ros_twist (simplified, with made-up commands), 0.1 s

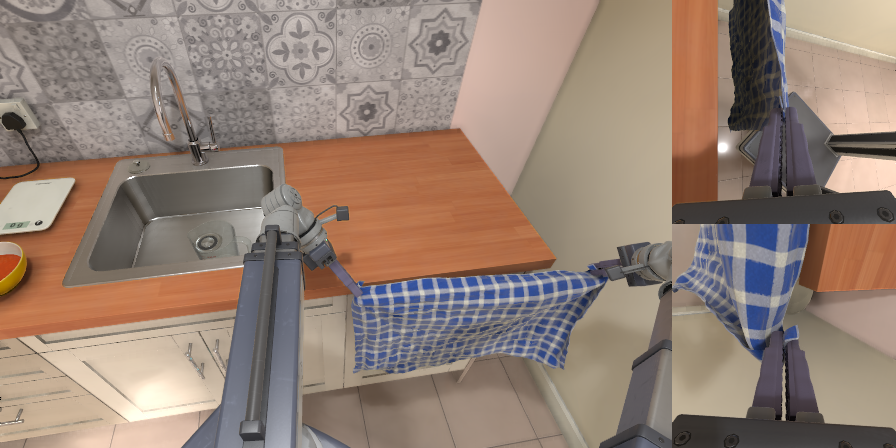R 786 -135 948, 43 33 -84, 58 61 54, 3. L 397 271 973, 11 -67 -73, -61 -63 49, 3. Camera 26 49 1611, 56 41 -72, 59 -81 0

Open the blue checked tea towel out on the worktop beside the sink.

right_twist: {linear: {x: -0.011, y: -0.001, z: 0.003}, angular: {x: -0.45, y: -0.34, z: 0.85}}
right_gripper: {position: 0.000}
left_twist: {linear: {x: -0.007, y: 0.000, z: 0.000}, angular: {x: 0.06, y: -0.01, z: -0.01}}
left_gripper: {position: 0.005}
